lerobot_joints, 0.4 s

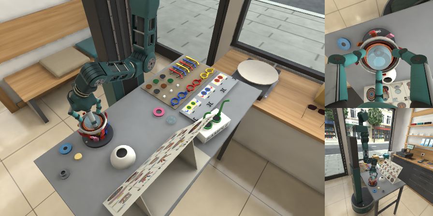R joints 87 0 117 -30 -89 -136, 43 -330 123, 0 0 -100, 74 67 0, 69, tips 0 -43 152, 37 21 152, -37 21 152. Torso joints 826. Base. Camera 579 -535 759, -40 52 -75, 78 62 1
{"j1.pos": 86.9, "j2.pos": -0.3, "j3.pos": 116.8, "j4.pos": -29.8, "j5.pos": -88.9, "j6.pos": -136.2, "grip.pos": 47, "thumb_x.pos": 0.0, "thumb_y.pos": -42.9, "thumb_z.pos": 152.2, "index_x.pos": 36.8, "index_y.pos": 21.3, "index_z.pos": 152.4, "middle_x.pos": -37.0, "middle_y.pos": 21.4, "middle_z.pos": 152.3, "t1.pos": 825.8, "forward.pos": 0.0, "left.pos": 0.0, "turn_left.pos": 0.0}

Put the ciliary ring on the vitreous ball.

{"j1.pos": 86.6, "j2.pos": 2.1, "j3.pos": 122.5, "j4.pos": -30.8, "j5.pos": -98.5, "j6.pos": -135.0, "grip.pos": 45, "thumb_x.pos": 0.0, "thumb_y.pos": -41.8, "thumb_z.pos": 152.2, "index_x.pos": 35.7, "index_y.pos": 21.0, "index_z.pos": 152.3, "middle_x.pos": -35.9, "middle_y.pos": 21.1, "middle_z.pos": 152.1, "t1.pos": 825.8, "forward.pos": 0.0, "left.pos": 0.0, "turn_left.pos": 0.0}
